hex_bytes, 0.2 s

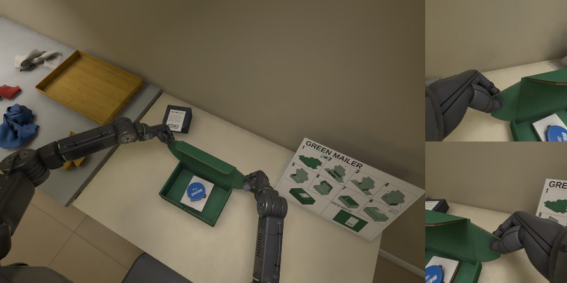R 129 839 281, -53 81 26, 56 10 82, 0, tips 12 30 105, 17 42 105, 3 43 106, -11 42 103, -23 43 92. L -157 839 436, 50 81 -30, -38 -10 -92, 0, tips 12 -30 105, 18 -43 106, 3 -43 106, -10 -43 103, -23 -44 92. Base. Camera 1036, 1 89 46, 100 -1 0

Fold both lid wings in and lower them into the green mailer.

7F874382A779900959FFF81A88C7C57F37CB7E27FE7DB7DE8098127F98008008007F88C482388B9196AAFFF8157727BA7F48527E47FF82D7E97FD7EB7ED800800800800800800
